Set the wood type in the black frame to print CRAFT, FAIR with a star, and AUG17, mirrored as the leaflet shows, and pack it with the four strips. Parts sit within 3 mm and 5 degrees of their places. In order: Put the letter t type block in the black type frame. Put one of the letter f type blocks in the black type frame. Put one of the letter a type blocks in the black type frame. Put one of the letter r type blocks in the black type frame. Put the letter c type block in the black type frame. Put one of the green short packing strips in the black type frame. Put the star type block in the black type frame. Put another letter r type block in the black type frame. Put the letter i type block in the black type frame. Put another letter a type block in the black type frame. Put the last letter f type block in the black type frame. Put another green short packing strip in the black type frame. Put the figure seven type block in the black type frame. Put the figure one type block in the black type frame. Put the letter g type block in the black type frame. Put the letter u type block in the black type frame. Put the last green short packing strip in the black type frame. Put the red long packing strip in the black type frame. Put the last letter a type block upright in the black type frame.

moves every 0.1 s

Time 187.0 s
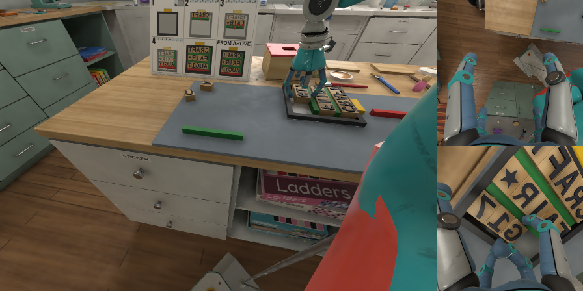C545 R564560367515599498480501402068t500402605i535500626m500483579r475500625e609475330 L419435294500600500573500568126t500573623i573500623m500427623r427500623e426414231 E458545

Ri500500499r498500499
Ri497500499r499500500
R500499499i496500499r501500500
Ri498500500r502500501
Rr503500501
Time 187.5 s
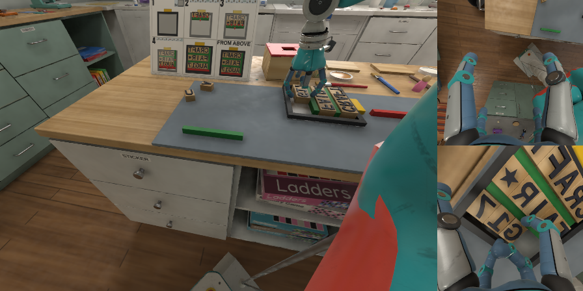C545 R564560367515599498480501402068t500402605i533500625m500483579r475500625e609475330 L419435294500600500573500568126t500573623i573500623m500427623r427500623e426414231 E458545

Rr502500500
Ri501500499r500500499
Rr498500499
R500498500i502500499r497500499
R500494500r498500499
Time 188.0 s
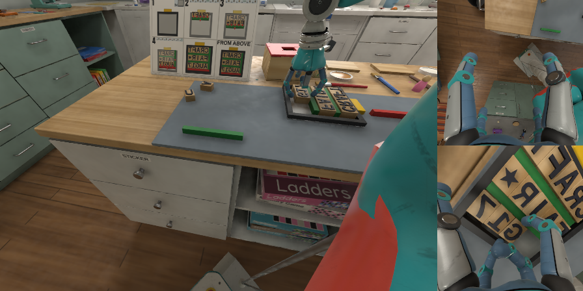C545 R564559367515599498480501402068t500402605i534500624m500483579r475500624e609475330 L419435294500600500573500568126t500573623i573500623m500427623r427500623e426414231 E458545

R499489499i501500499
R492484499501494501500r499500499
R482483501500486501500
R465488502500475502500
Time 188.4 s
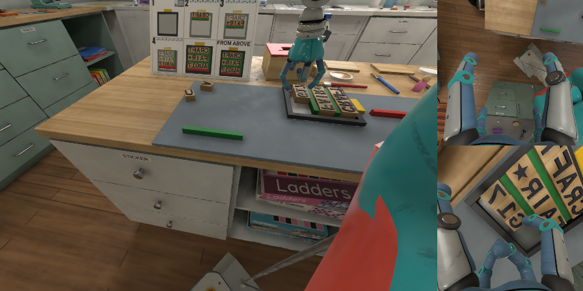C545 R558553367514599501495501400068t500402605i534500623m500483579r474500623e608473331 L419435294500600500573500568126t500573623i573500623m500427623r427500623e426414231 E458545

R449495503500465503500
R442498503499460503500
R440498503499458503500
R439498503499457503500
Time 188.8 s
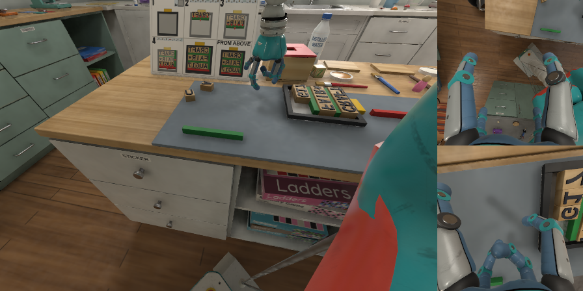C545 R532553368507600505554501416068t500402605i534500623m500483579r474500623e596484338 L419435294500600500573500568126t500573623i573500623m500427623r427500623e426414231 E458545

R439499503499457502500
R439499503498457502500
R439498503497457502500
R439498503498457502500
